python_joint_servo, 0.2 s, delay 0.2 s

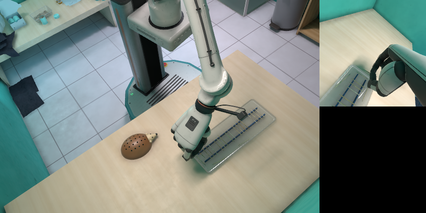R joints 31 38 93 -60 47 87, 583 -421 57, 5 5 -100, -7 -100 -6, 0, tips 25 59 155, 27 74 156, 9 64 89, -15 60 79, -31 59 73. Torso joints 521. Base. Camera 821 -728 954, -44 34 -83, 73 68 -11
arm.servo_j([0.543, 0.660, 1.631, -1.044, 0.823, 1.511])
arm.gripper.move(0.000)
arm.move_thumb(0.025, 0.059, 0.155)
arm.move_index(0.027, 0.074, 0.156)
arm.move_middle(0.009, 0.064, 0.089)
arm.move_ring(-0.015, 0.060, 0.079)
arm.move_little(-0.031, 0.059, 0.073)
torso.move(0.521)
base.move(0.000, 0.000, 0.000)

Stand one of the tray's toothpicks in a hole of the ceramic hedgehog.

arm.servo_j([0.608, 0.654, 1.547, -1.075, 1.086, 1.081])
arm.move_thumb(0.027, 0.080, 0.141)
arm.move_index(0.031, 0.055, 0.143)
arm.move_ring(-0.015, 0.061, 0.079)
arm.move_little(-0.030, 0.059, 0.073)
